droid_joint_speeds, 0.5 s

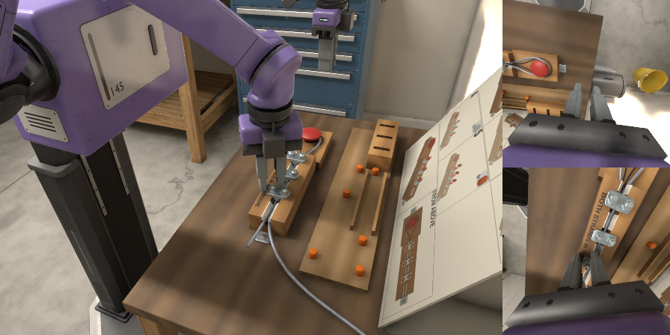R joints 139 9 40 111 -29 -56 135, 422 -51 58, 0 0 -100, 86 52 0, 19. L joints 132 69 58 120 -39 -109 82, 424 280 142, 0 0 -100, 1 100 0, 20. Torso joints 706. Base. Camera 623 -520 472, -36 71 -60, 91 42 -5

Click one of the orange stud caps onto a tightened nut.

[0.04, 0.02, 0.02, 0.00, 0.05, -0.06, 0.00, 0.79, 0.00, 0.01, 0.00, 0.00, 0.00, 0.00, 0.00, 0.79, 0.000, 0.000, 0.000, 0.000]
